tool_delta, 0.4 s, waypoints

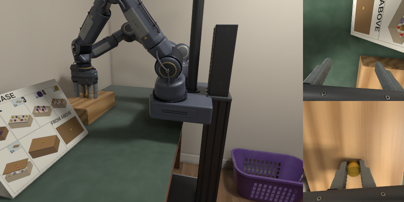R -388 354 1151, 0 100 0, 97 0 -24, 23. L -307 278 904, 0 100 0, -97 0 23, 85. Base. Camera 464, 1 32 95, 100 -2 0

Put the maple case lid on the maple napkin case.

R500500504500500500491 L500500500501501501500 B500499500
